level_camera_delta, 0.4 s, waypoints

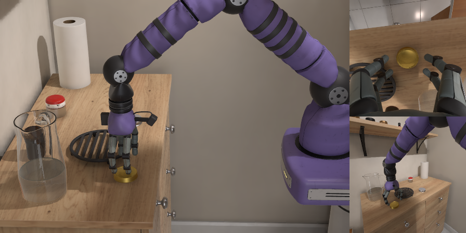R -142 791 1308, 1 100 0, -12 0 -99, 76, tips 18 -48 147, 18 43 147, -18 43 147, -18 -43 147. Camera 1693, -1 45 89, 100 1 0

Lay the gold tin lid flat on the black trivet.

R500504500500501501504t500500500i500504500m500504500r500496500
